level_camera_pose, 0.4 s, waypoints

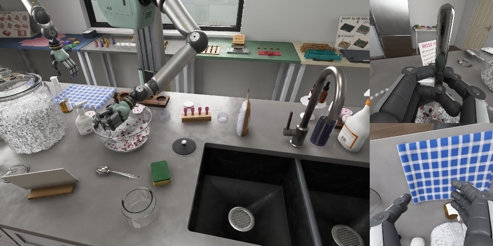R -707 540 1183, 0 100 0, 97 0 -26, 78, tips 0 -50 145, 23 46 147, 0 46 147, -23 47 147. L -349 535 664, -56 18 -81, -82 0 57, 0, tips 0 23 138, 23 23 117, 0 23 81, -23 27 109. Base. Camera 1597, -2 62 79, 100 3 0
R323635546500600500597500474078t500500500i500500500m500500500r500500500 L413634416444518419418500557000t500500500i500500500m500500500r500500500 B500500500

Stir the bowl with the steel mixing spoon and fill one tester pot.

L432635412456525414411500546000i500506490m500497514r500504494
